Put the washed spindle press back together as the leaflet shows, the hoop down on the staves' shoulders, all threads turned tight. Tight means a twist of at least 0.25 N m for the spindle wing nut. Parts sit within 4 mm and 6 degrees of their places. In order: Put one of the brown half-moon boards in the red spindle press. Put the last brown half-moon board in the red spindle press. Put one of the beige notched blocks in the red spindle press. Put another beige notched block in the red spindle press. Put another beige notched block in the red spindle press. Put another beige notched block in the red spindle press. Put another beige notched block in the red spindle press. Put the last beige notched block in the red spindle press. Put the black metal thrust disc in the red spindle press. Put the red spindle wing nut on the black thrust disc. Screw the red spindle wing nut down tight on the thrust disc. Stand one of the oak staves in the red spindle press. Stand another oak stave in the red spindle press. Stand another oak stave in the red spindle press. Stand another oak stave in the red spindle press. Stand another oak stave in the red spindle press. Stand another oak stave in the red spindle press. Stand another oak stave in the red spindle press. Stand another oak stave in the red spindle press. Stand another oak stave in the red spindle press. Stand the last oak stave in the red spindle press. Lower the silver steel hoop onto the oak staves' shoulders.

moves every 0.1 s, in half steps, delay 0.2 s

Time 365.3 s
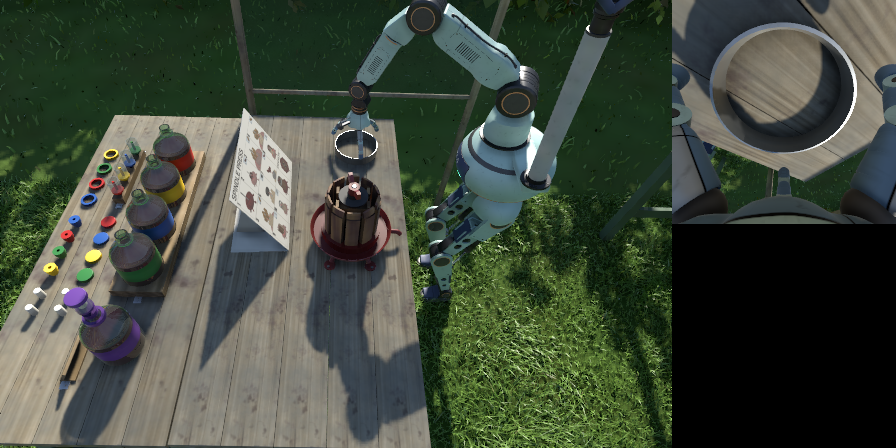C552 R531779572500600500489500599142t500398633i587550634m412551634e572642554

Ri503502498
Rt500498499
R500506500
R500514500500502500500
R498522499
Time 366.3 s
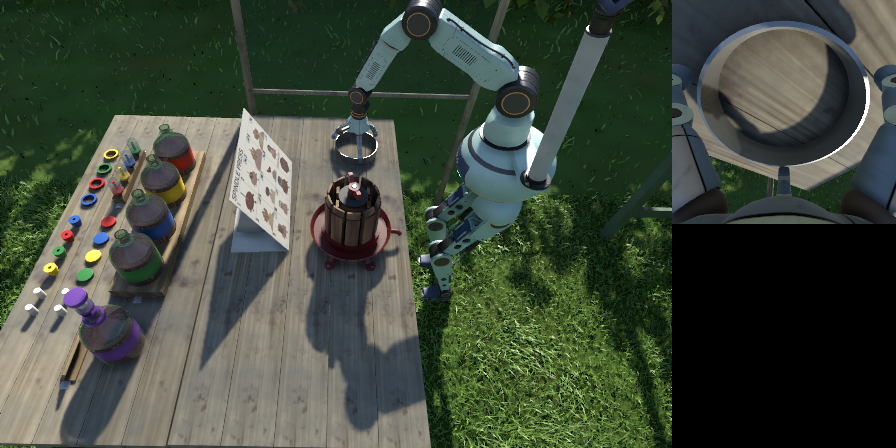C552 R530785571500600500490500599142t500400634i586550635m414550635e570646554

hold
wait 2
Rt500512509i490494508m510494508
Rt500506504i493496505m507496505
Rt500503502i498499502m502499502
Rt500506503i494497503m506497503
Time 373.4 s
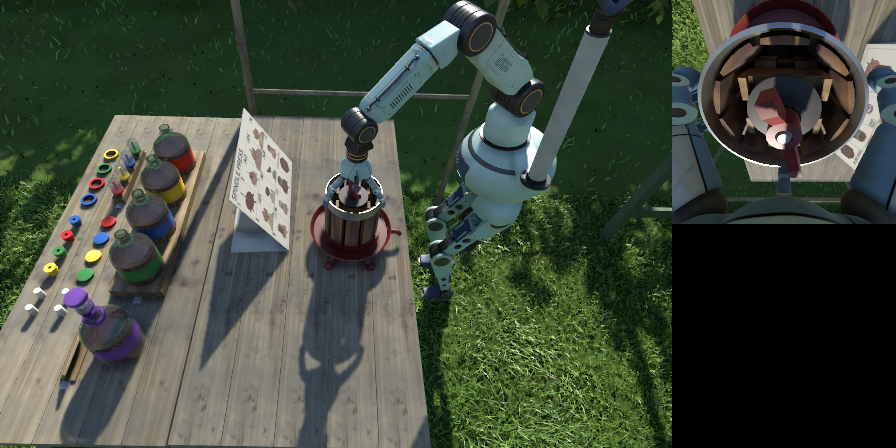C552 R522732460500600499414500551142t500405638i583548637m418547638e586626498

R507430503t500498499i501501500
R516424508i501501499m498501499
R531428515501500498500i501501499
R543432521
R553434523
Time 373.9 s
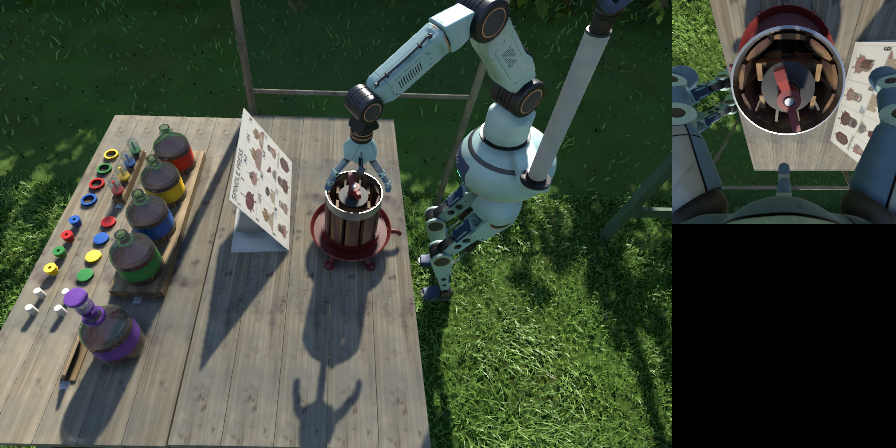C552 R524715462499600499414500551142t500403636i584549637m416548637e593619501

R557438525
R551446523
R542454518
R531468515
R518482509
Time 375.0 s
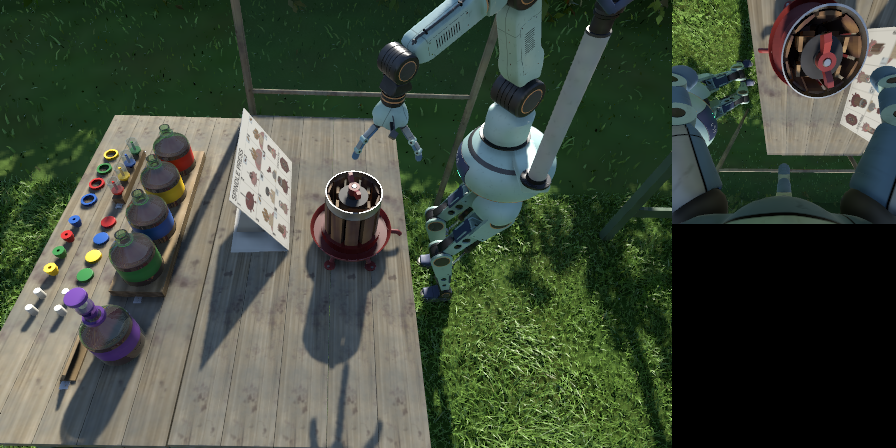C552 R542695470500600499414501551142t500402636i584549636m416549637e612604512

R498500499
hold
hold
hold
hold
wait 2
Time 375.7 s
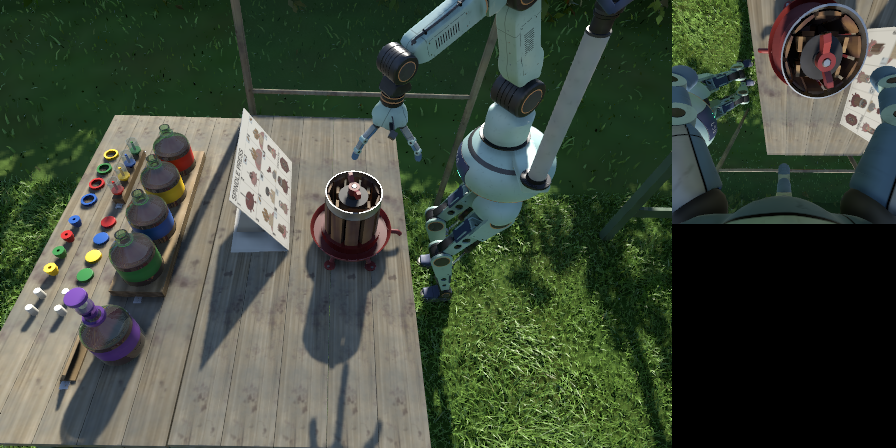C552 R542695470500600499414501551142t500402636i584549636m416549637e612604512

hold
hold
hold
hold
hold
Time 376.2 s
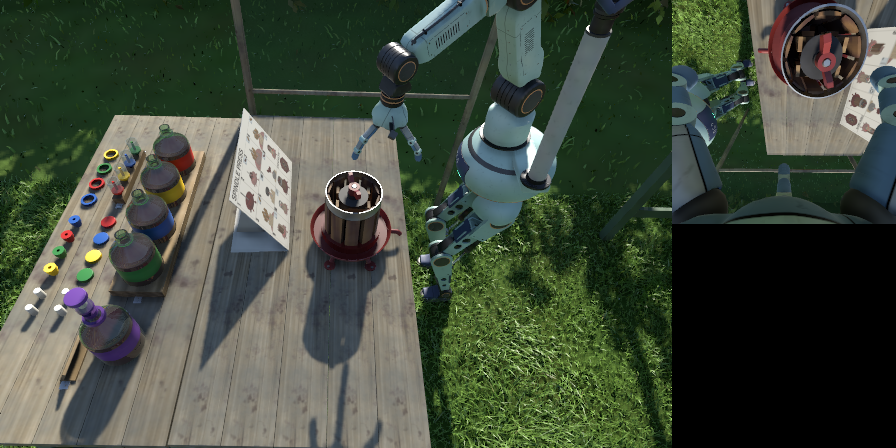C552 R542695470500600499414501551142t500402636i584549636m416549637e612604512

done
